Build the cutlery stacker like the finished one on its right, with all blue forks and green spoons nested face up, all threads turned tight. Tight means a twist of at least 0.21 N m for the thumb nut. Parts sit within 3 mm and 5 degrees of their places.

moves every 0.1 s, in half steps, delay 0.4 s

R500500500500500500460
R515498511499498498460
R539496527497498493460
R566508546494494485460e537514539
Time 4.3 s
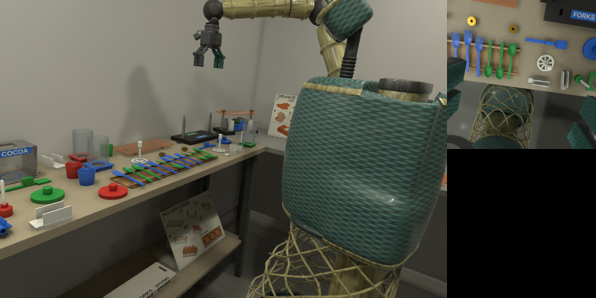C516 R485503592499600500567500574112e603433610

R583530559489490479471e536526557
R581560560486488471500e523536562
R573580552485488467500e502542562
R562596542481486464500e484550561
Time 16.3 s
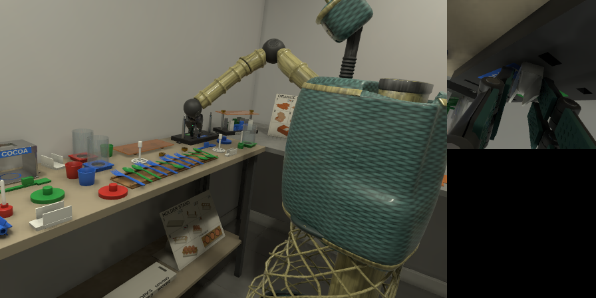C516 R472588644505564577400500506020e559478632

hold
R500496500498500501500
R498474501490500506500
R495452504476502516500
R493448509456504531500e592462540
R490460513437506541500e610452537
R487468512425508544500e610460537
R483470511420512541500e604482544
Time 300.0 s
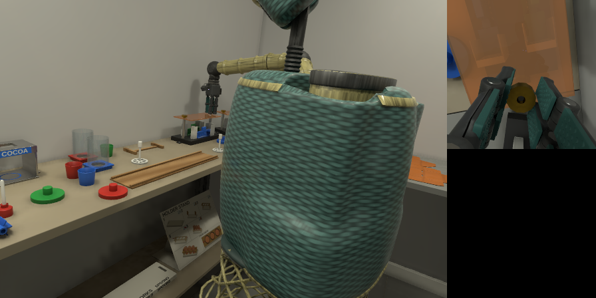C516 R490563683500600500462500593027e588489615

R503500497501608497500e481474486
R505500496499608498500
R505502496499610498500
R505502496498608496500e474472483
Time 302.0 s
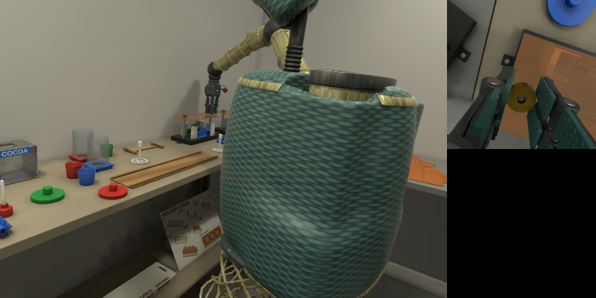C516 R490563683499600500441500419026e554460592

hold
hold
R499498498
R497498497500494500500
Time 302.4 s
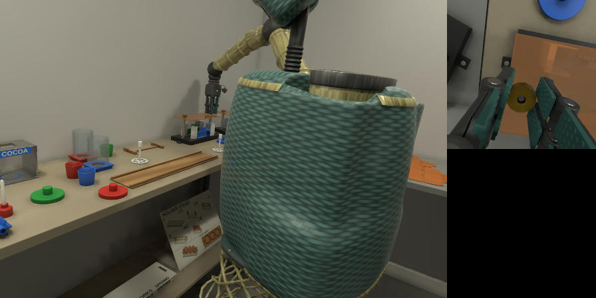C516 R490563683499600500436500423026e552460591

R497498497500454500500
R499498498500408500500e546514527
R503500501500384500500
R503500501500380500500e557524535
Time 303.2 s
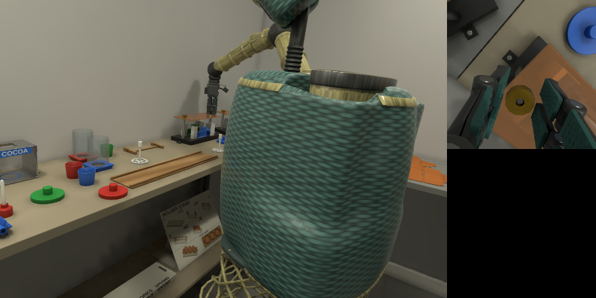C516 R491564683501600500499500400037e560462595

R500500500499388503500e541530526
R499498498500388500500
R499500498500388500500e531532524
R497498499500390500500
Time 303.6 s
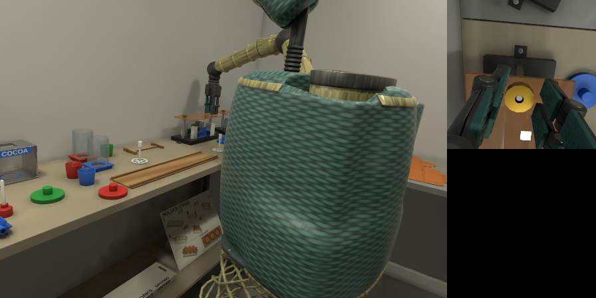C516 R490564683501600500577499436037e570468602

R500500500498390501500e528534521
R497500499498392501500
R499500498498394501500
R499498498500394500500e521530515
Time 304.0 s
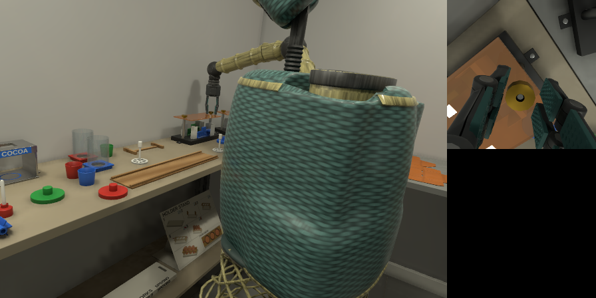C516 R490564683500600500599500516037e578474607

R499498498501392502500
R498500501499392503500
R500500500500392500500e514526514
R497498499500392500500
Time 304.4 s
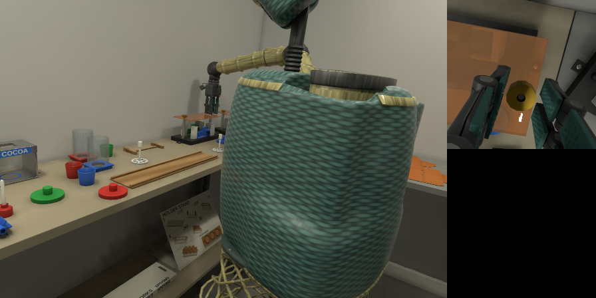C516 R490564683501600500556500583037e583481611

R498498496500396500500
R499500498500398500500e511524511
R499500498500396500500
R499500498498396501500
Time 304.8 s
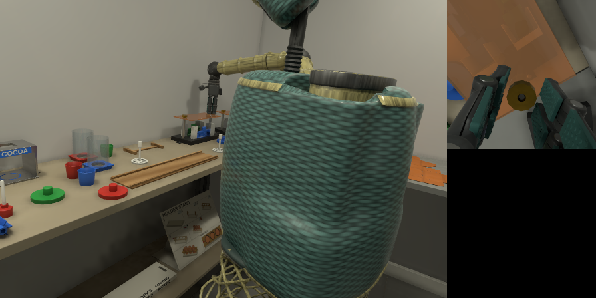C516 R490564683500600500478500598037e587487614

R499498498498396501500e510524509
R499498498500398500500
R499500498500398500500
R499498498500396500500e507520508
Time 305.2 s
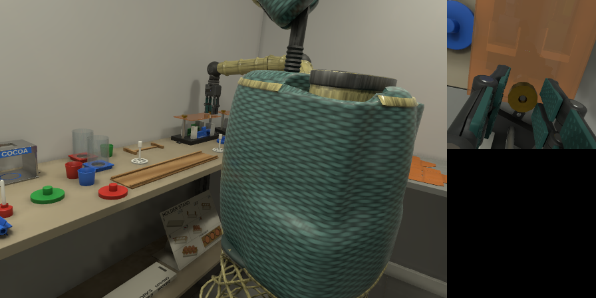C516 R490564683501600500416500554037e589492617

R499498498500396500500
R500500500498398501500
R499500498498416501464e507516506
R499500498500456500500
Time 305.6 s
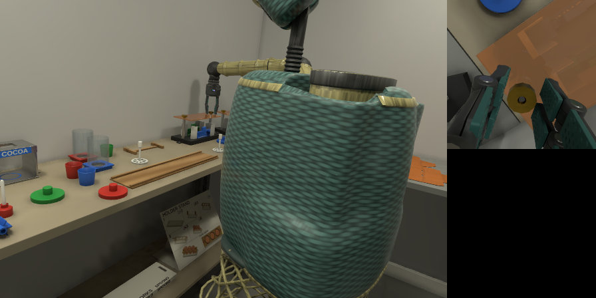C516 R490564683501600500402501479037e590496618

R499498498500488500500
hold
R499498498500520500500
R499498498500562500500
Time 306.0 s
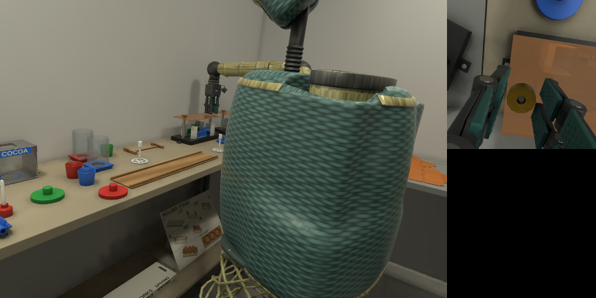C516 R490564683500600500436500423032e592500620

R499498498502592499500e496486495
R499498498502602499500
R500498500500604500500
R500498500500604500500e493482494
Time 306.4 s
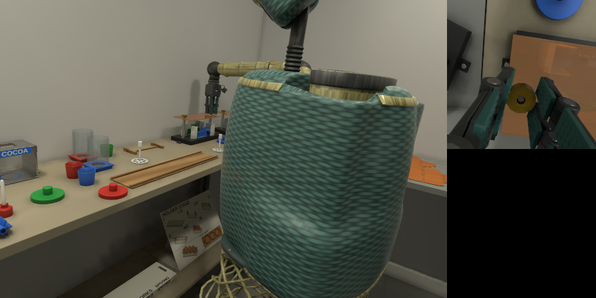C516 R490564683500600500428500430027e592500620

R500498500502604499500
R502500499501604497500e493482492
R502500499501604497500
R502500499501606497500
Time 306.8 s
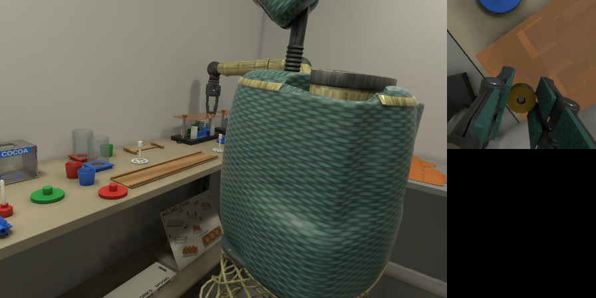C516 R490564683500600499400500499027e591496618

R502500499501604497500e490480491
R502500499499604498500
R504500498499604498500
R504500498501608497500e487474488
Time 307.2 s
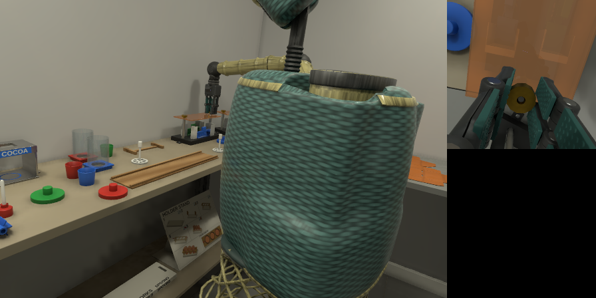C516 R490564683500600500428500570027e589492617

R504500498501608497500
R506500498499608498500
R506500498499608498500e481474486
R505500496498610496500
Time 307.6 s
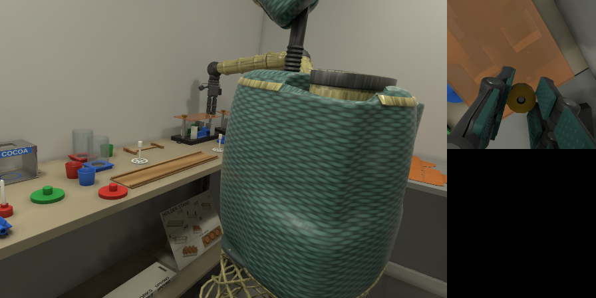C516 R490564683499600500499500600027e587487615

R505500496498608496500e476472484
R505500496500608496500
R505500496501608497500e473470481
R505500496499610498500
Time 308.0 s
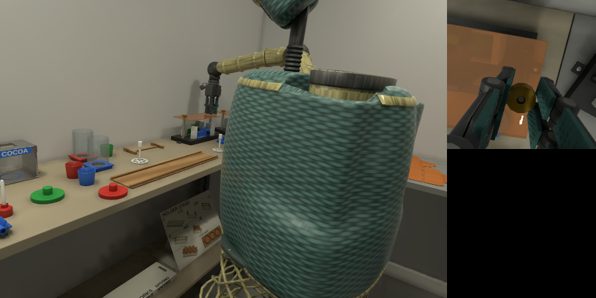C516 R490564683499600500572501569027e584481612

R505500496498612496500e468472479
R503500497498614496500
R502500495498614496500
R502500495498614496500e456470472
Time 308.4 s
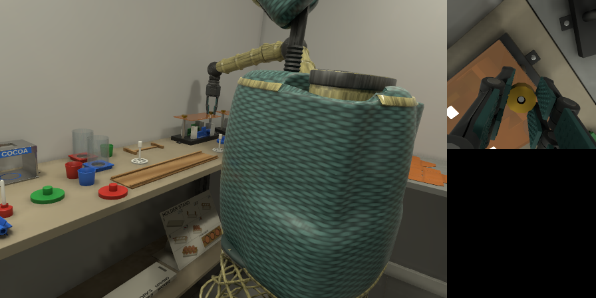C516 R490564683499600500600501494027e579475608

R503500497498614496500
R503500497499616498500e454474471
R503500497500620496500
R503500497498620496500e443478467
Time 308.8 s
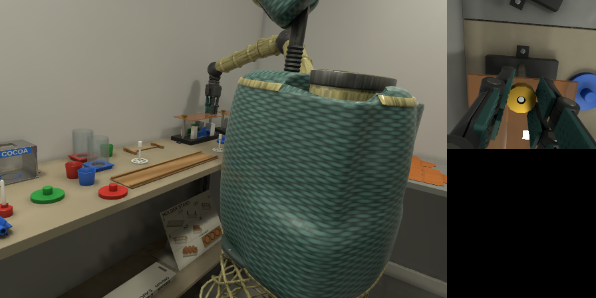C516 R490564683499600500561501421026e571468603

R503500497499616498500
R503500497501578497500
R503500497501534497500e482496492
hold
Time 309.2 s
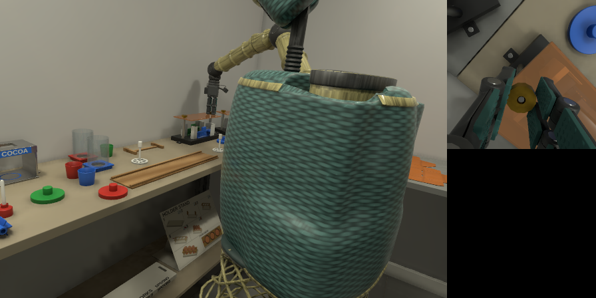C516 R490564683499600500478500402026e561463596

R504500498499500498500
hold
R503500497499498498510
hold
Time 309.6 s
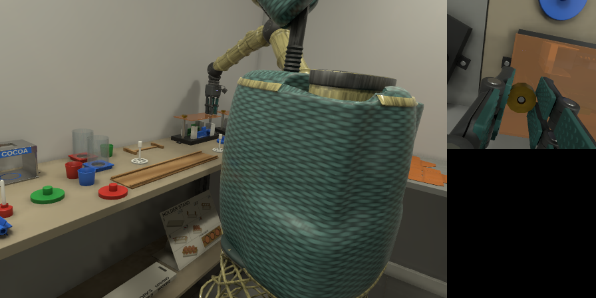C516 R490564683499600500436500423026e554460592

hold
hold
R498500501500496500500
R500500500500460500500
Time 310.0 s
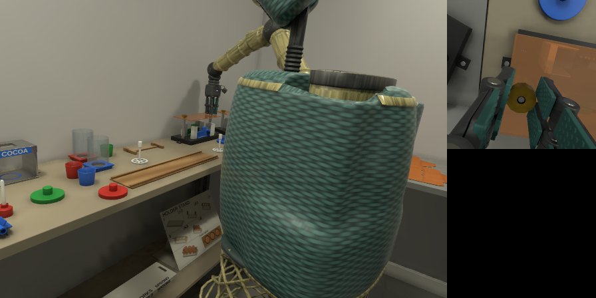C516 R490564683500600500436500423030e554460592

R500500500500412500500
R499498498498386501500e554520532
R499498498498382501500
R500500500498382501500e554528532
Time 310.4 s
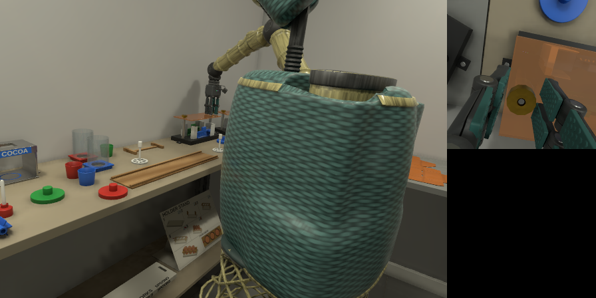C516 R490564683500600500440500420037e554460592

R499500498501386502500
R500500500501386502500e546530529
R499498498498386501500
R500500500498388501500e537532526
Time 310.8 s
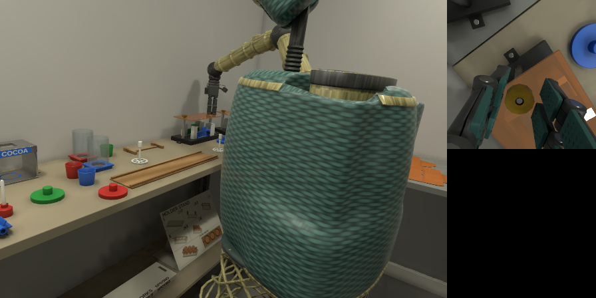C516 R490564683501600500519500402037e563464598

R498500501500388500500
R499500498500386500500e531532524
R497498499498390501500
R500498500498392501500e528532521
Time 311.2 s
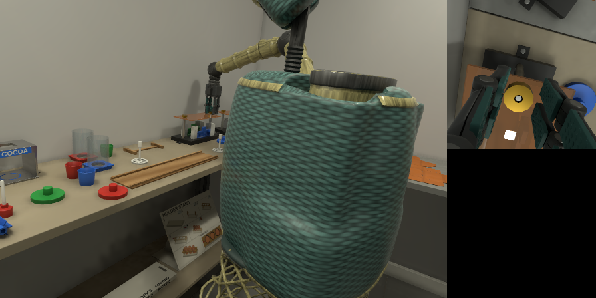C516 R490564683500600500587500450037e573470604

R499500498500392500500
R499500498500392500500
R499500498498392501500e520532518
R497498499498392501500
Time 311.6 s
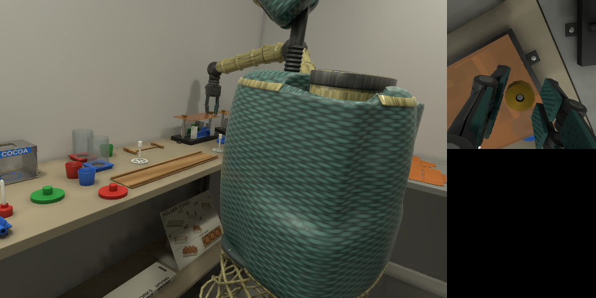C516 R490564683500600500595500531037e580477609

R500500500501392502500
R499500498501392502500e516526513
R498498496500392500500
R497498499500394500500e512528513
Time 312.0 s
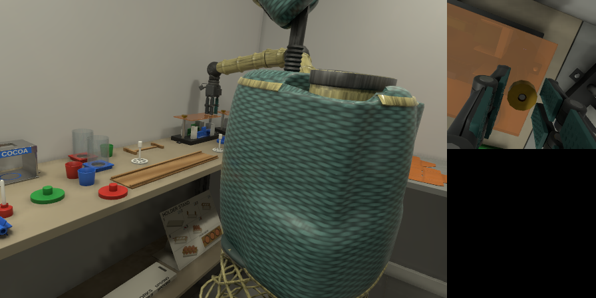C516 R490564683501600500542500591037e584483613

R498500501498396501500
R500500500498396501500
R501500497500396500500e510522509
R498498496500398500500
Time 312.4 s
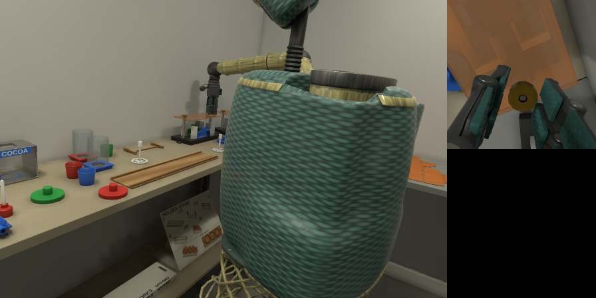C516 R490564683500600500463500593037e588488615

R499498498500398500500e508522510
R499498498500396500500
R499500498498396501500
R499500498498396501500e507520506
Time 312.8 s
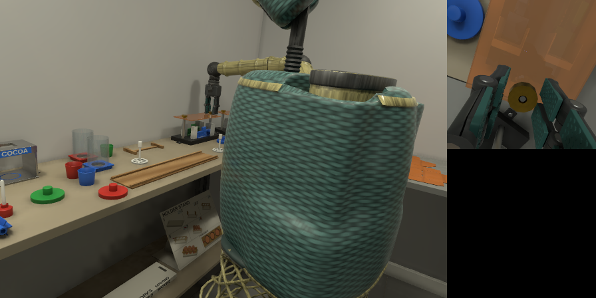C516 R490564683500600500408500540037e590493617

R499500498500396500500
R500498500501408502464
R499498498500448500500
R499498498500484500500e502508504
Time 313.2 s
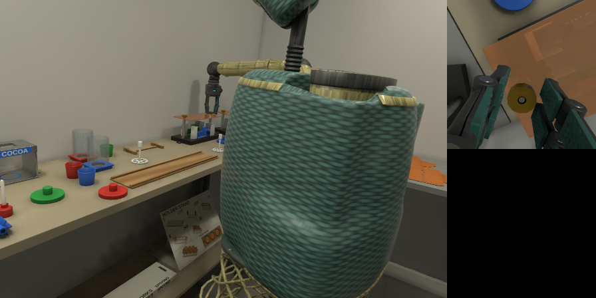C516 R490564683501600500406500465037e591497619

hold
R499498498500514500500
R499498498500552500500
R499500498500588500500e496488495
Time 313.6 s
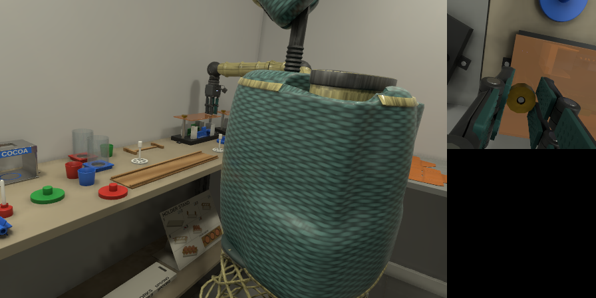C516 R490564683501600500437501422027e592500620

R499500498500602500500
R500500500500604500500e495484493
R500500500502604499500
R500500500501604497500e493484494
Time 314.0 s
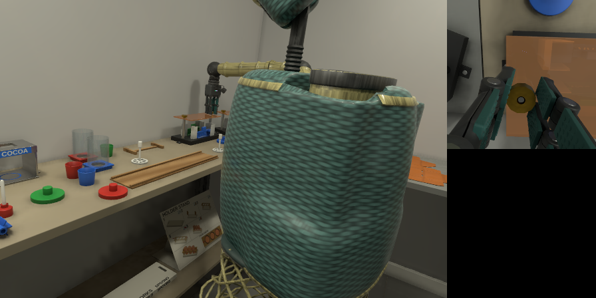C516 R490564683500600500419500441027e592499620

R500500500499604498500
R502500499500604500500
R502500499502604499500e492478490
R502500499501604497500
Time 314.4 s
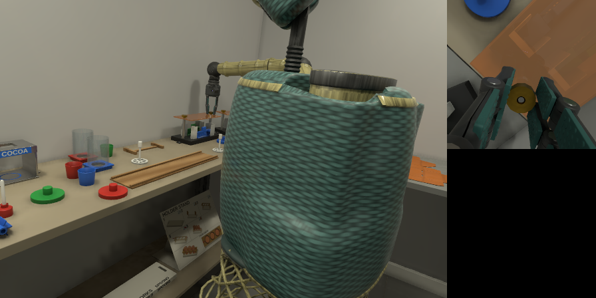C516 R490564683500600500401500515027e591496618

R502500499501604497500e489478489
R504500498501604497500
R504500498499608498500e487476490
R504500498499608498500
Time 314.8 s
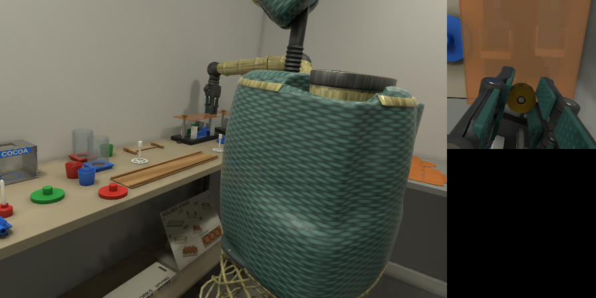C516 R490564683499600500440500580027e589492617

R504500498499610498500e484474487
R504500498499608498500
R505500496498608496500e481472484
R505500496498610496500
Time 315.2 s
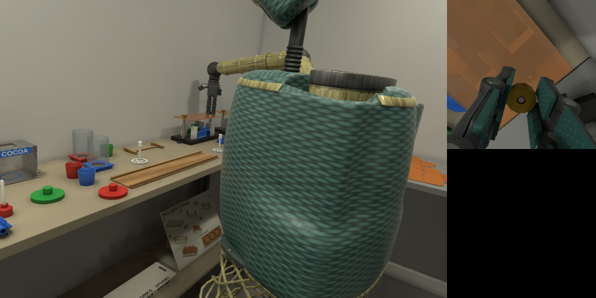C516 R490564683499600500516500599027e587487614

R505500496498608496500e475470482
R505500496501608497500
R505500496501610497500e473470481
R505500496498612496500
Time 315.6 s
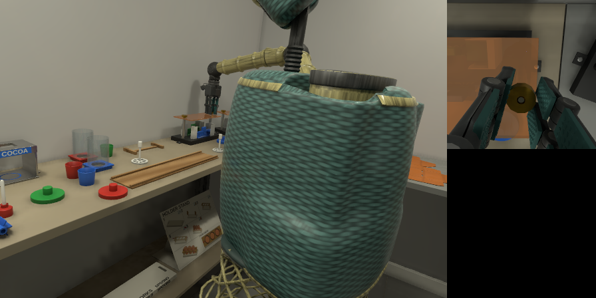C516 R490564683499600500583501556027e583481611

R503500497498614496500e464470476
R502500495498614496500
R502500495498614496500e459470474
R503500497498612496500
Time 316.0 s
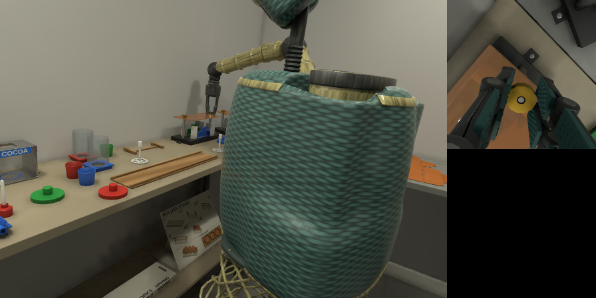C516 R490564683499600500597501477027e578474607

R503500497499614498500e454472471
R503500497499618498500
R503502497498618496500e446476468
R503502497498620496500
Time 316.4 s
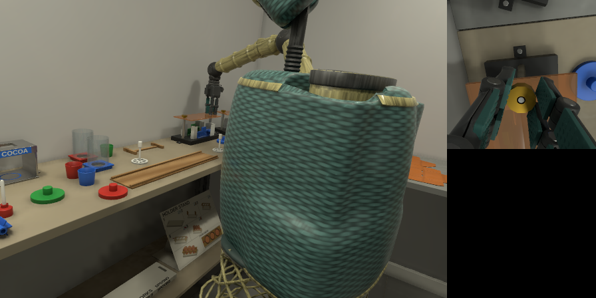C516 R490564683499600500547500412026e570468602

R503500497500588496500e455486475
R503500497500540496500
R504500498499510498500
hold
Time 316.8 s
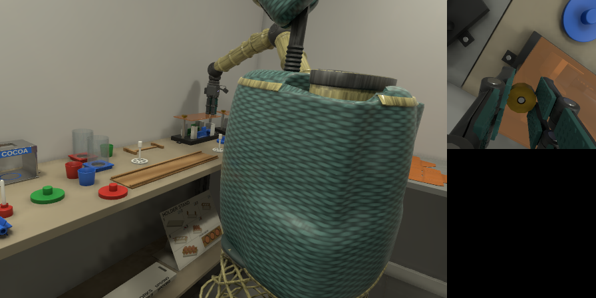C516 R490564683499600500461499408026e560462596

R504500498499498498510
hold
hold
R499500498500500500500
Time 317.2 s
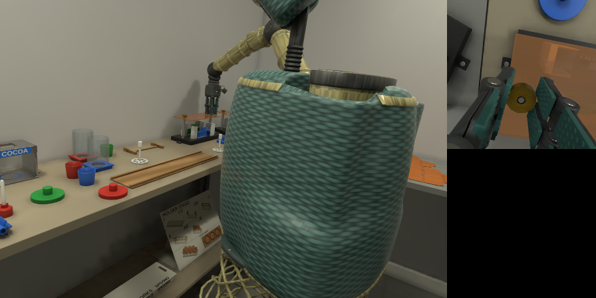C516 R490564683500600500436500423026e555460593

hold
R497498499500470500500
R499498498500424500500
R502500499500398500500e550518527
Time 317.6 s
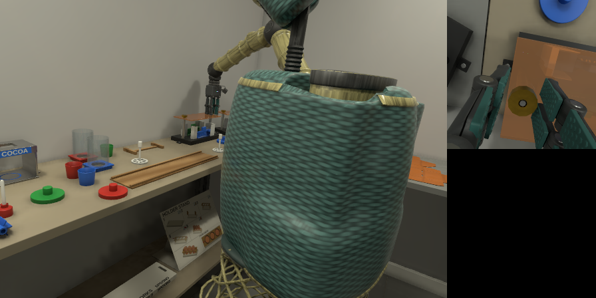C516 R491564683500600500437500423037e555461593

R502500499498388501500
R500500500498388501500
R497500499499388503500e546526529
R498498496499390503500
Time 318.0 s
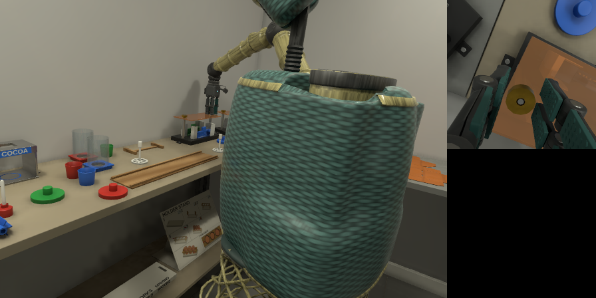C516 R490564683501600500468500405037e557461594

R500498500500388500500e544530528
R500498500500388500500
R498500501498388501464
R499500498498418501500e525524518
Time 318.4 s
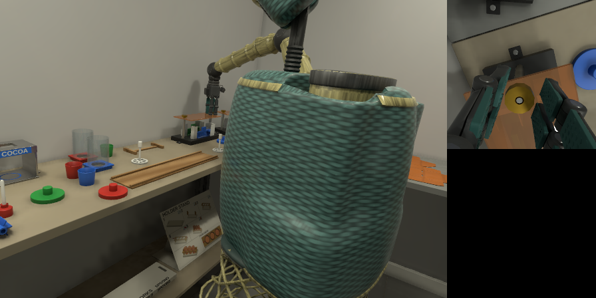C516 R490565683500600500550500413037e568467601

R501500497500464500500
R503500497
R503500497500500500500
hold
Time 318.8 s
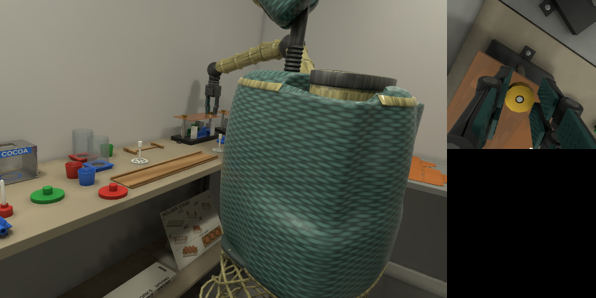C516 R490564683500600500597500477027e576473606

hold
hold
hold
R503500497500518500500
R503500497500544500500
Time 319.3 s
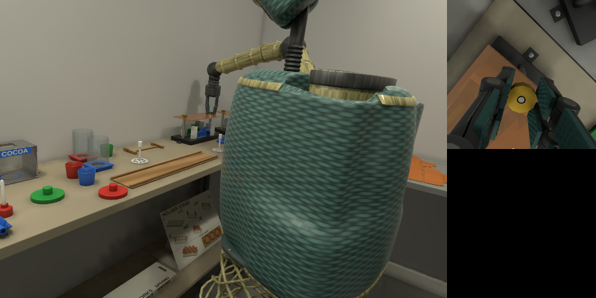C516 R490564683500600500599500486027e578474607

R503500497499560498500e487486488
R503500497499564498500
R503500497499564498500
R505500496499564498500
R505500496499566498500e479484485
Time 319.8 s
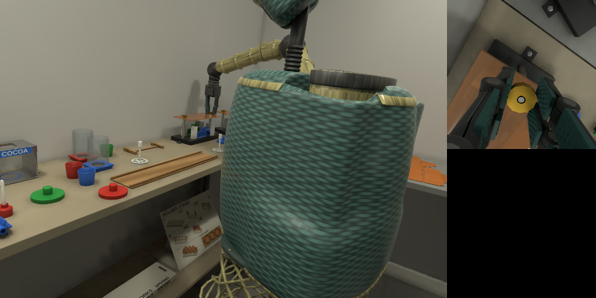C516 R490564683500600500594500466027e576473606

R506500498499568498500
R506500498499568498500
R503500497501570497500e474482485
R503500497501570497500
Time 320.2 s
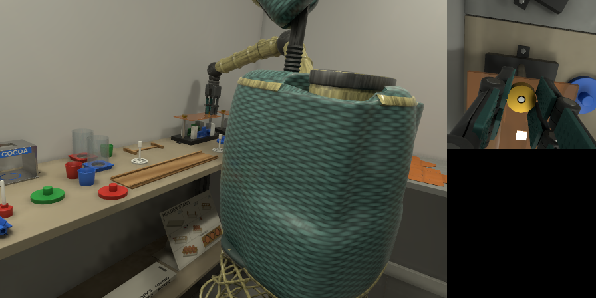C516 R490565683500600500570500429027e572470604

R506500500499568498500
R506500498499550498500
R503498497499524498500
hold
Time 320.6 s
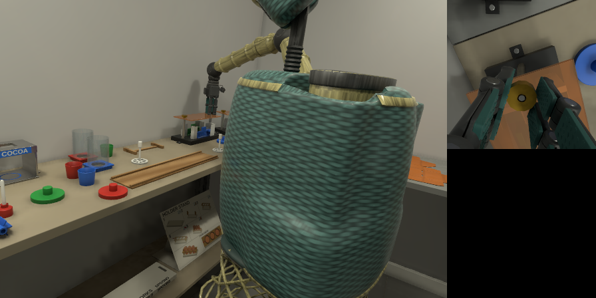C516 R489565683500600500530500405028e568467601

hold
R506498498500526500500
R505498496499546498500e485492489
R503498497499556498500
